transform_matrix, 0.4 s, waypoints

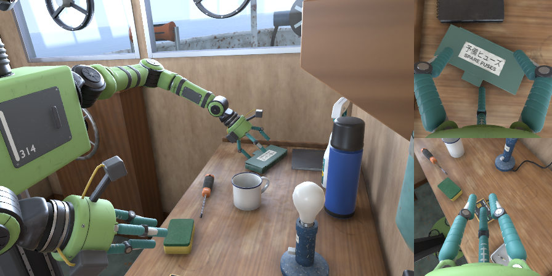R 443 -103 201, 41 71 -57, 89 -19 41, 25. L 503 557 47, 68 4 -73, 39 -87 31, 102. Camera 682 -423 522, -34 86 -38, 94 34 -8
right matrix: -0.176 0.893 0.415 0.443 0.682 -0.194 0.706 -0.103 0.710 0.407 -0.575 0.201; gripper: 0.025
left matrix: 0.623 0.391 0.677 0.503 0.500 -0.865 0.040 0.557 0.601 0.314 -0.735 0.047; gripper: 0.102

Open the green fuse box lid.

right matrix: -0.175 0.893 0.415 0.444 0.682 -0.194 0.705 -0.103 0.710 0.407 -0.575 0.201
left matrix: 0.580 0.342 0.739 0.517 0.504 -0.864 0.004 0.572 0.640 0.370 -0.673 0.062
